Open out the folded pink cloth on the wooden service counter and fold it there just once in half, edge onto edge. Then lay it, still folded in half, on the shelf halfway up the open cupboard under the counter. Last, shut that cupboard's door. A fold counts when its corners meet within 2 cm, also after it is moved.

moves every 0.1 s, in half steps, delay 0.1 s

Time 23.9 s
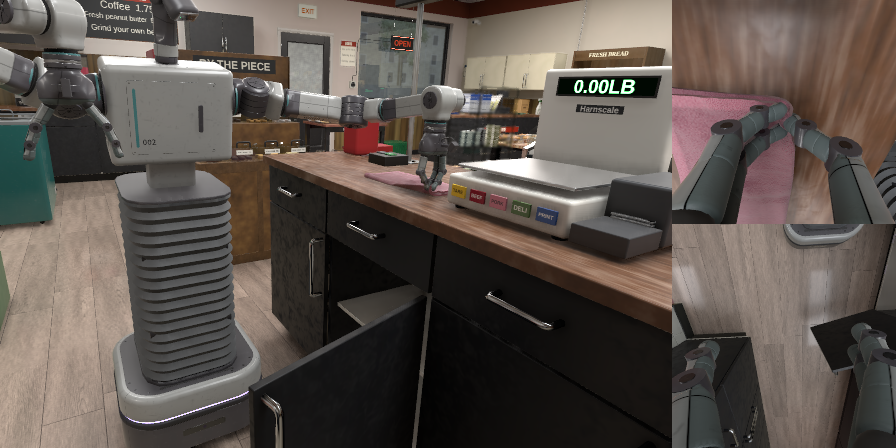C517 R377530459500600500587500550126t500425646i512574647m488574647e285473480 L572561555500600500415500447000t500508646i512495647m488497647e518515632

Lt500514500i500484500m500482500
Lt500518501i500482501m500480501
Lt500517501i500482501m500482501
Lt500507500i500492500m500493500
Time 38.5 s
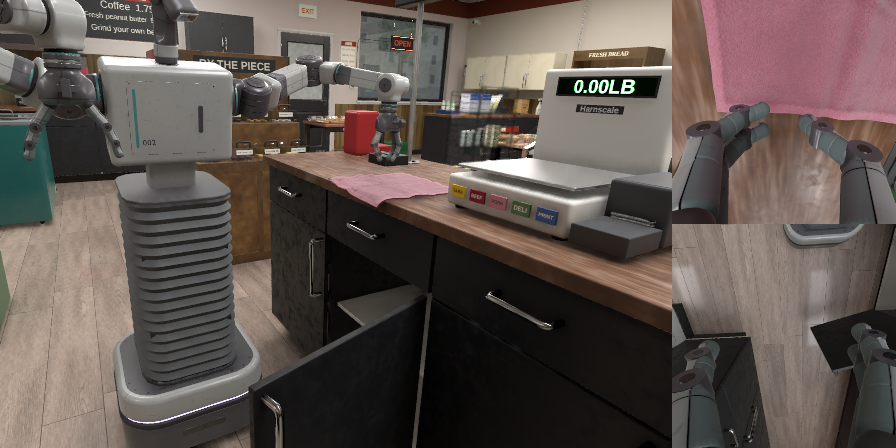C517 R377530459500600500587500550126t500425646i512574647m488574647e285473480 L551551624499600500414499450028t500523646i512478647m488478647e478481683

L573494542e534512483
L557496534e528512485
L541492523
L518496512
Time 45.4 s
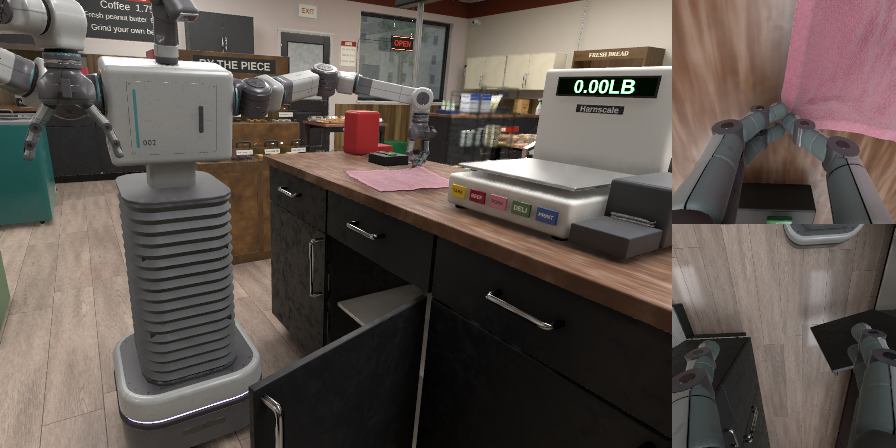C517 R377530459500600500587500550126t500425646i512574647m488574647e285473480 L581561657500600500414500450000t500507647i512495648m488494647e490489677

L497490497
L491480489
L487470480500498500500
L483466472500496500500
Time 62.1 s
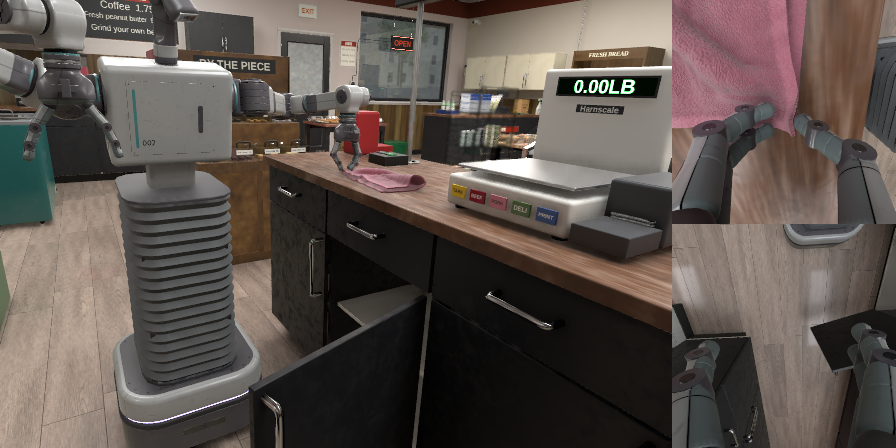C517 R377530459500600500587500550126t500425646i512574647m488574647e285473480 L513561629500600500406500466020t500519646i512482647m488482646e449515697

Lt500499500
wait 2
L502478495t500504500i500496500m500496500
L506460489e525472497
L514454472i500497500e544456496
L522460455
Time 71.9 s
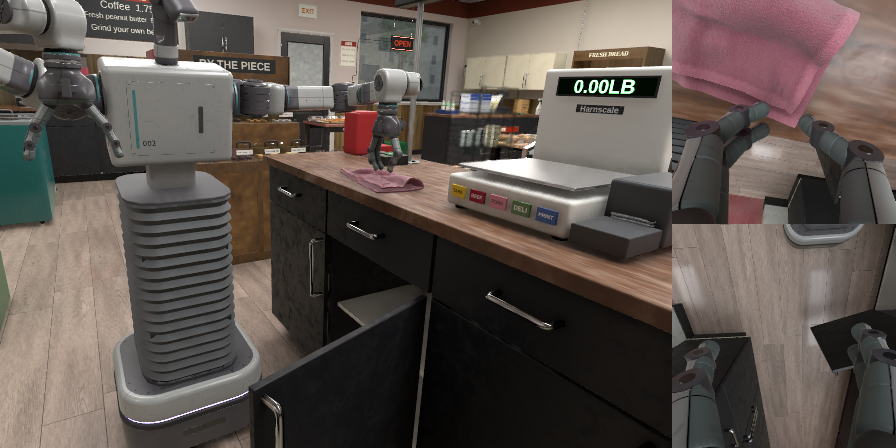C517 R377530459500600500587500550126t500425646i512574647m488574647e285474480 L540551569500600500575500434028t500523645i512478647m488478647e508504657

L498498501500420500500
L498496501500420500500
L498496501500420500500
L496496502500420500500
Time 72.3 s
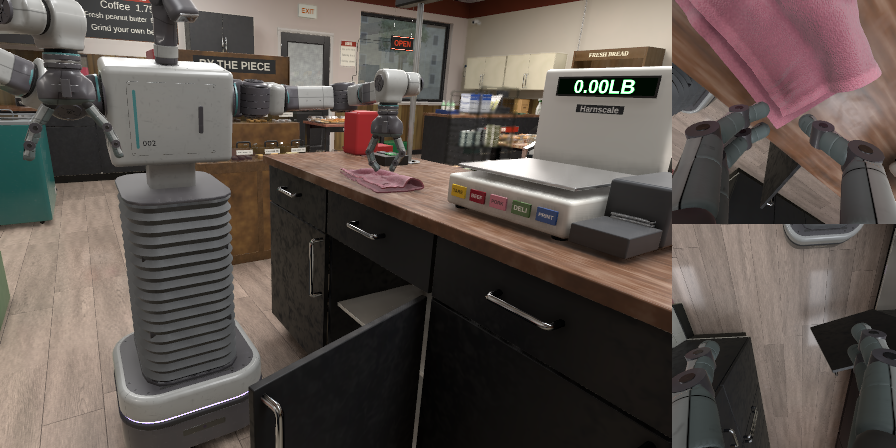C517 R377530459500600500587500550126t500425646i512574647m488574647e285474480 L540551569500600500599500485028t500523645i512478647m488478647e508503657

Re503500497 L496496502500424500500e504508494
L498496501500438500500
L497494499500456500500
L496500502500478500500
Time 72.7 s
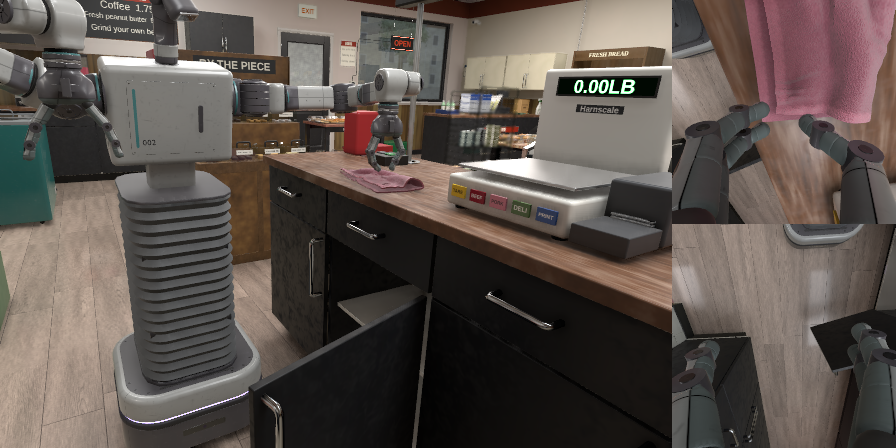C517 R377530459500600500587500550126t500425646i512574647m488574647e285474480 L540551569500600500596500529028t500523645i512478647m488478647e509504657

hold
hold
L498498501
L495514502
L492530506500502500500
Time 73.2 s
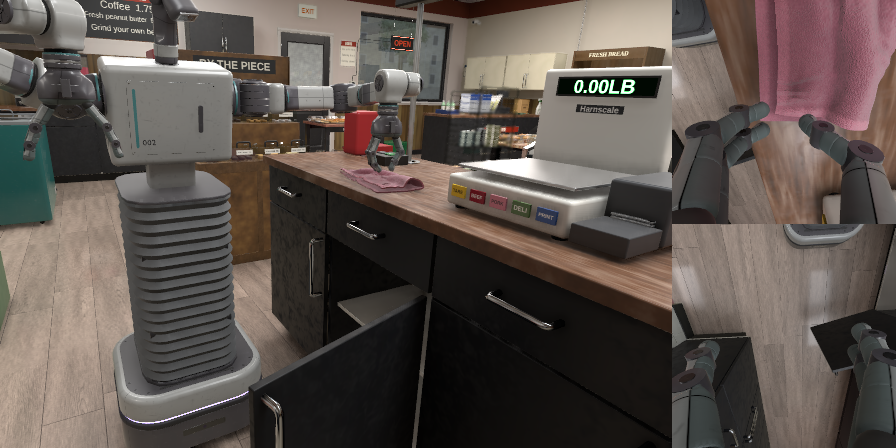C517 R377530459500600500587500550126t500425646i512574647m488574647e285474480 L540551569500600500595500532028t500523645i512478647m488478647e508504657

L492536506
L495532504500502500500
L497526503
L497520503
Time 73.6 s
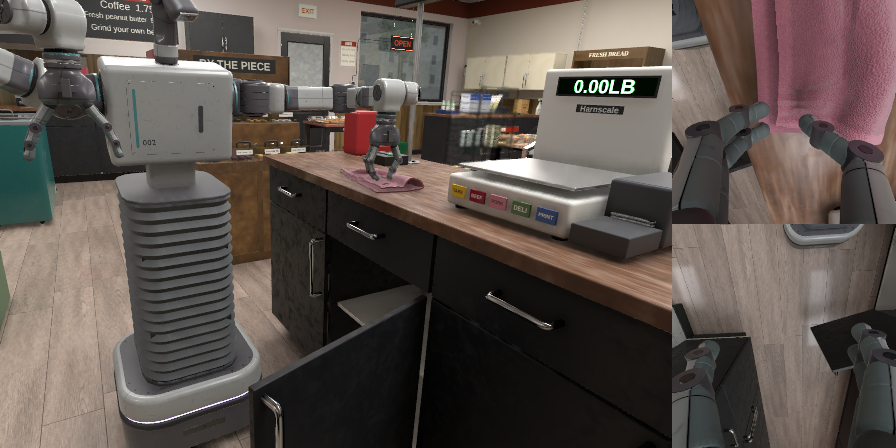C517 R377530459500600500587500550126t500425646i512574647m488574647e285474480 L539559569500600500595500531028t500523645i512478647m488478647e508505658

L496520502
L496518502
hold
L498500501
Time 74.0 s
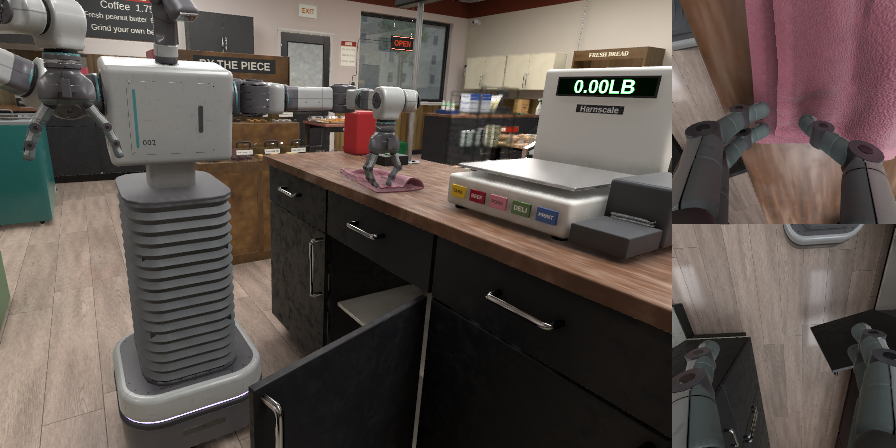C517 R377530459500600500587500550126t500425646i512574647m488574647e285474480 L539563570500600500595500531028t500523645i512478647m488478647e507505659

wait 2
L497498499t500495500i500505500m500506500
hold
L496500502t500495500i500505500m500506500
L496498502t500495500i500505500m500506500
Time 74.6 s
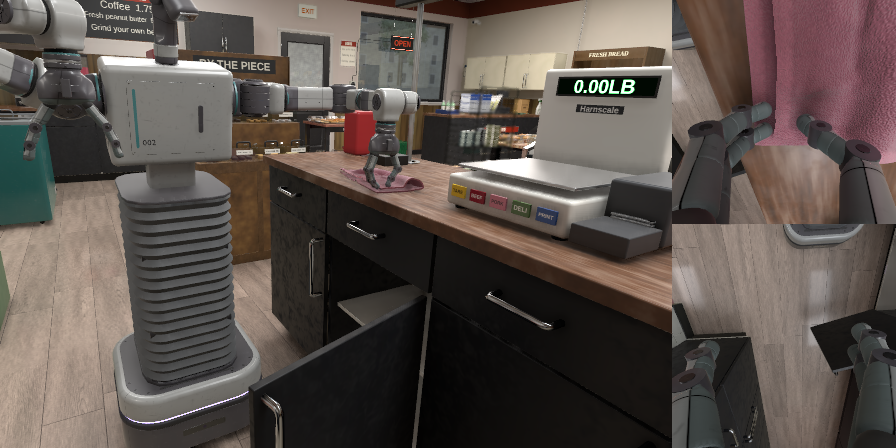C517 R377530459500600500587500550126t500425646i512574647m488574647e285474480 L539564569500600500595500531020t500520645i512482647m488483647e507505658

Lt500495500i500505500m500506500
L498496501t500495500i500505500m500506500
Lt500495500i500505500m500506500
Lt500495500i500505500m500506500
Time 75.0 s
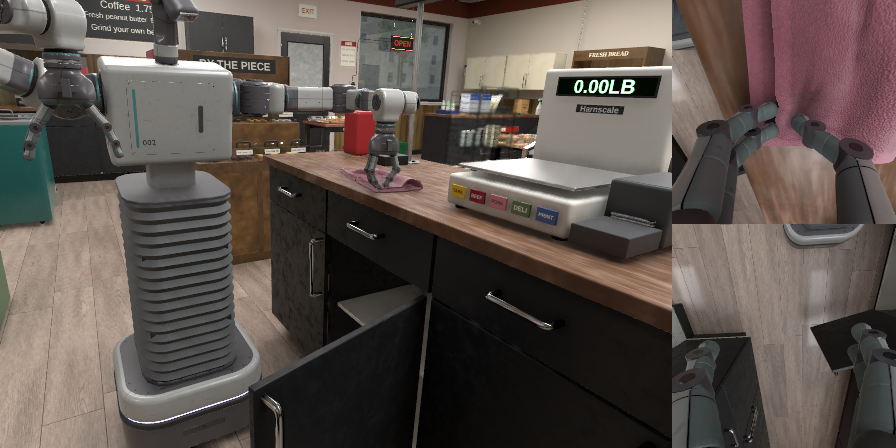C517 R377530459500600500587500550126t500425646i512574647m488574647e285474480 L539564570500600500595500531009t500514646i512487647m488489647e507505658

Lt500495500i500506500m500507500
Lt500494500i500506500m500507499
Lt500494500i500506500m500508499
Lt500494500i500506500
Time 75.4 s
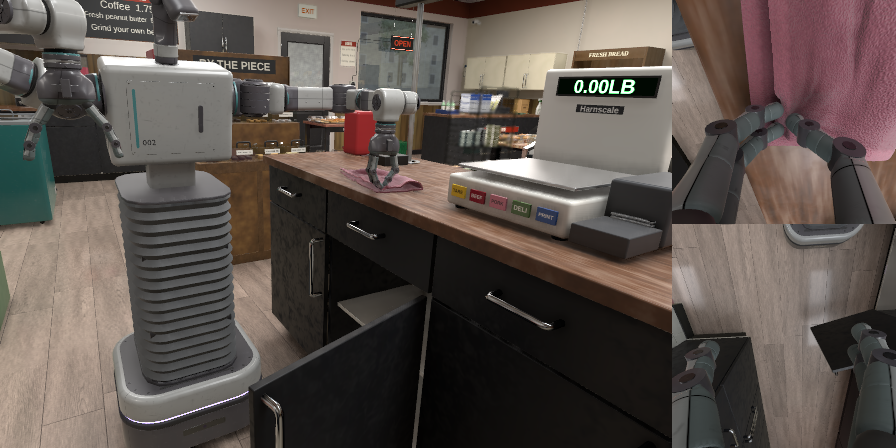C517 R377530459500600500587500550126t500425646i512574647m488574647e285474480 L539564569500600500595500531000t500509646i512493647m488495648e507505658

Lt500493499i500507499
Lt500488494i500510495m500512494
Lt500478488i500518491m500519490
Lt500471482i500523487m500525486
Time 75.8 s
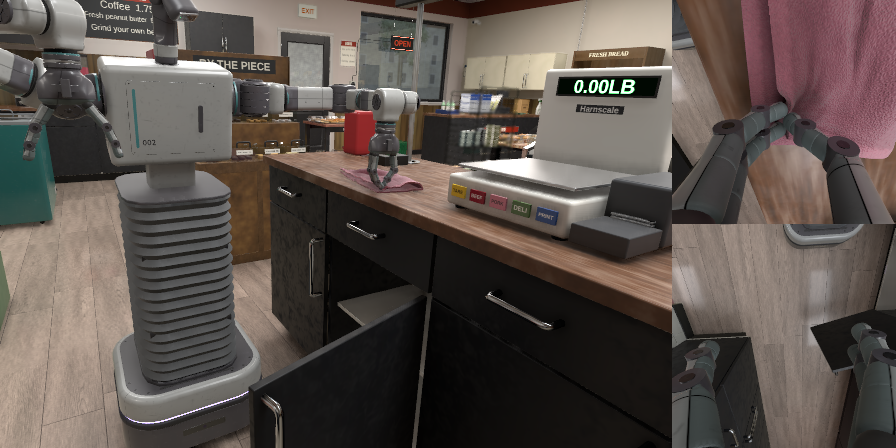C517 R377530459500600500587500550126t500425646i512574647m488574647e285474480 L539564569500600500595500531000t500507646i512496647m488496648e507505658

hold
Lt500479486
Lt500481487m500515491
L498496501i500517490
L498490501
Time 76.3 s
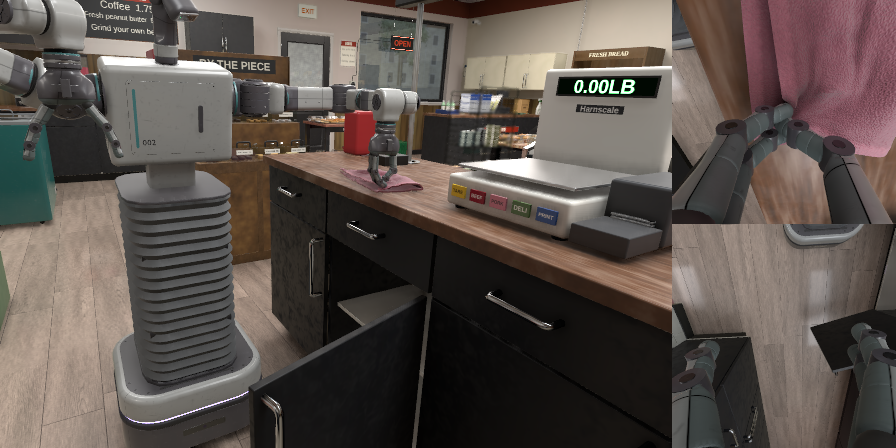C517 R377530459500600500587500550126t500425646i512574647m488574647e285474480 L539564569500600500595500531000t500499643i512500645m488505644e507505658

L497482499
L497476499
L497474499
L497474499
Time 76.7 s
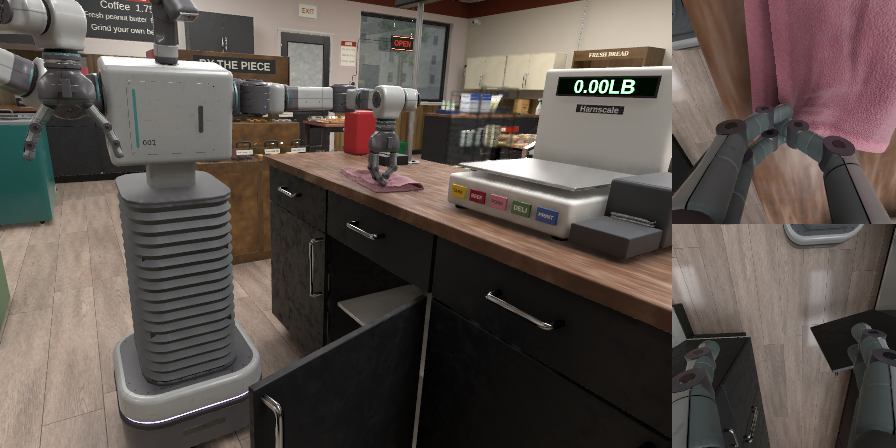C517 R377530459500600500587500550126t500425646i512574647m488574647e285474480 L539561569500600500595500531000t500499643i512501645m488505644e508504658

L497476499
L497484499
Lt500506503i500495502m500491503
hold
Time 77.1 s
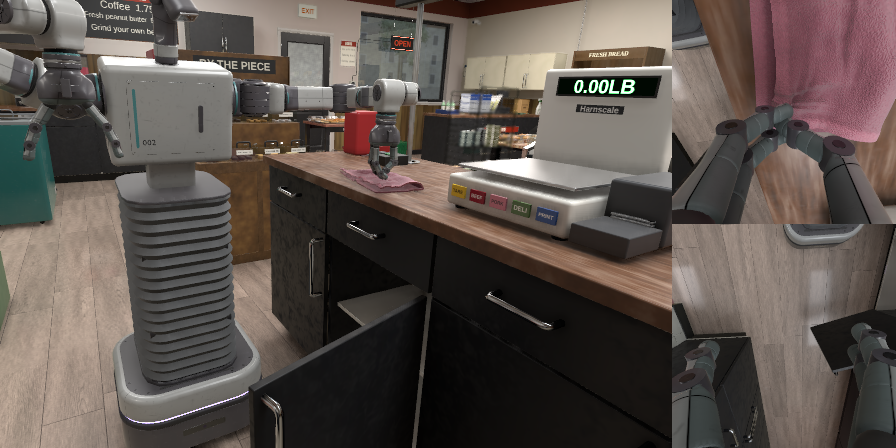C517 R377530459500600500587500550126t500425646i512574647m488574647e285474480 L539557569500600500595500531000t500499643i512500645m488505644e508504658

Li500497501m500492502
Li500499500
Lt500506502i500499500m500493502
Li500498500
hold
Lt500506501i500499500
hold
Lt500505501
Lt500504501i500499500
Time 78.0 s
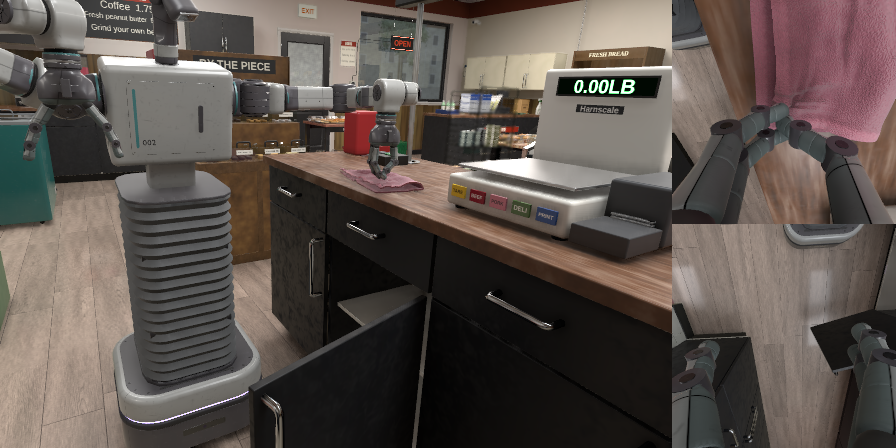C517 R377530459500600500587500550126t500425646i512574647m488574647e285474480 L539557569500600500595500531000t500501642i512497646m488502644e508504658

Lt500507502i500497501m500491503
Lt500515503i500489502m500483504
Lt500525503i500480502m500475504
Lt500527503i500479501m500471504
Lt500517501i500486500
